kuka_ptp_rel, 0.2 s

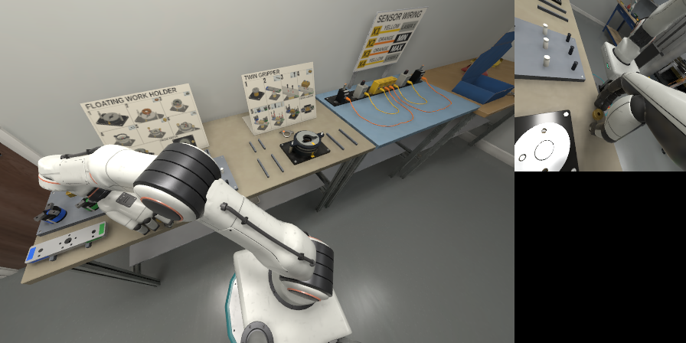R joints -58 39 74 -49 130 131, 354 425 871, 1 0 -100, -49 -87 0, 42, tips 21 35 177, 33 98 178, 9 99 178, -14 57 93, -31 55 84. Torso joints 418. Base. Camera 14 140 1478, 60 -15 -78, -24 -97 0

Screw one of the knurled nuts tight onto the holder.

PTP_REL {A1 0.05, A2 -0.17, A3 0.25, A4 0.07, A5 -0.15, A6 0.05}
GRIP(32.4)
SET_thumb({thumb_x -0.2, thumb_y 7.1, thumb_z -0.1})
SET_index({index_x 0.0, index_y -5.1, index_z 0.0})
SET_middle({middle_x 0.0, middle_y -5.1, middle_z -0.1})
